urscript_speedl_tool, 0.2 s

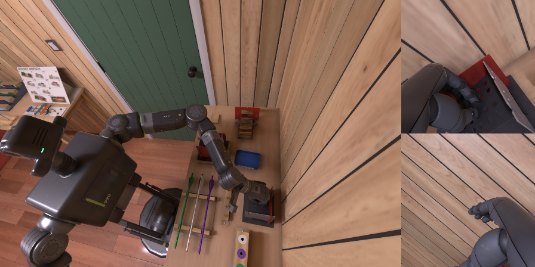R -217 530 -72, 49 -11 87, 84 -19 -50, 96, tips 15 -12 123, 21 106 124, 4 106 125, -13 107 122, -28 104 102. L 105 881 203, 8 100 -4, -98 9 20, 0, tips 14 -38 124, 23 -52 125, 6 -52 125, -10 -43 56, -22 -42 51. Base. Camera 981, -15 82 55, 98 17 0

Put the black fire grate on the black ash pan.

speedl(in_tool([-0.001, 0.002, -0.004, 0.00, 0.00, 0.00]), a=5) # right
rq_move(0) # right
set_thumb([0.000, 0.000, 0.000]) # right
set_index([0.000, 0.000, 0.000]) # right
set_middle([0.000, 0.000, 0.000]) # right
set_ring([0.000, 0.000, 0.000]) # right
set_little([0.000, 0.000, 0.000]) # right
speedl(in_tool([0.022, -0.001, 0.105, 0.00, -0.70, 0.06]), a=5) # left
rq_move(255) # left
set_thumb([0.000, 0.000, 0.000]) # left
set_index([0.000, 0.000, 0.000]) # left
set_middle([0.000, 0.000, 0.000]) # left
set_ring([0.000, 0.000, 0.000]) # left
set_little([0.000, 0.000, 0.000]) # left
set_base([0.000, 0.000, 0.00])
